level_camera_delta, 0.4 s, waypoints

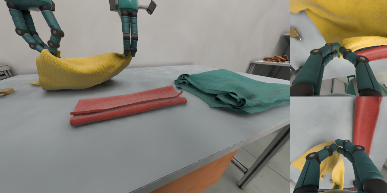R -51 5 349, -1 100 -1, 29 0 -96, 0, tips 0 -12 144, 12 1 146, -12 1 145. L -272 -2 304, 1 100 1, 100 -1 5, 0, tips 0 9 146, 12 -6 147, -12 -4 147. Base. Head -17 26. Camera 294, 0 44 90, 100 0 0

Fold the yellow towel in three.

R502442508500503500500t500525486i500480488m500483490 L503444498499499500500t500472483i500523488m500522488 B501500500
